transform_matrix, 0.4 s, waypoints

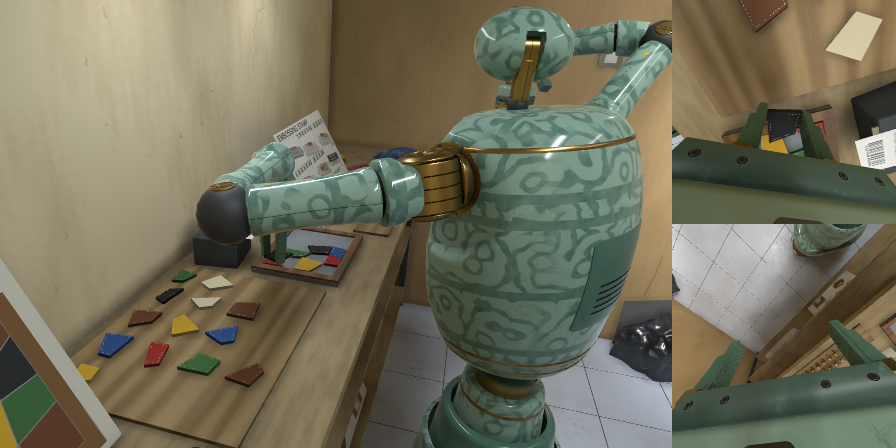R 307 -363 311, 0 0 -100, 0 100 0, 110. L 437 302 82, 0 0 -100, 100 8 0, 42. Base. Camera -385 827 585, 70 -60 -40, -64 -77 4
right matrix: -1.000 0.000 0.000 0.307 0.000 1.000 0.000 -0.363 0.000 0.000 -1.000 0.311; gripper: 0.110
left matrix: -0.080 0.997 -0.002 0.437 0.997 0.080 0.002 0.302 0.002 -0.001 -1.000 0.082; gripper: 0.042
base: 0.000 0.000 0.000

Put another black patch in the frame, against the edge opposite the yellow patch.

left matrix: -0.409 0.913 0.001 0.462 0.913 0.409 -0.001 0.260 -0.001 0.001 -1.000 0.074; gripper: 0.037
